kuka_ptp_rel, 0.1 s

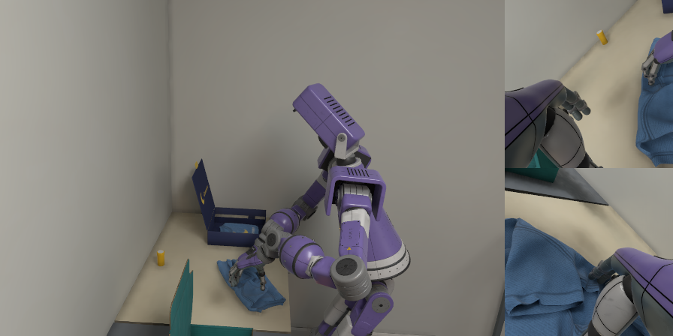R joints 40 27 -64 110 10 -65 39, 383 14 17, 2 1 -100, 86 51 2, 96, tips 15 -11 123, 21 102 125, 4 106 125, -13 103 122. L joints 19 72 -25 137 38 -59 42, 360 230 144, -1 0 -100, -96 29 1, 84, tips 15 3 124, 21 -96 125, 4 -96 125, -12 -96 122. Torso joints 496. Base. Camera 263 1524 1008, 7 -94 -32, -99 -9 4

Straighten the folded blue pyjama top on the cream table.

R: PTP_REL {A1 0.23, A2 0.11, A3 -0.29, A4 0.00, A5 0.04, A6 0.04, A7 0.28}
